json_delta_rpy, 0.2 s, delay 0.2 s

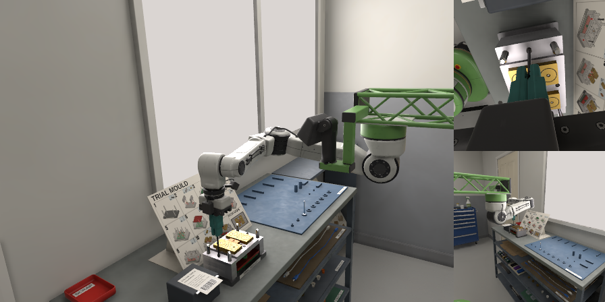R 717 439 173, 0 0 -100, 100 -1 0, 4. Base. Camera 59 1229 717, 58 -77 -26, -81 -59 -6

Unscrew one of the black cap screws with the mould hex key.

{"arm": {"rotation": {"roll": 0.0, "pitch": 0.0, "yaw": 25.3}, "grip": 0.00}}
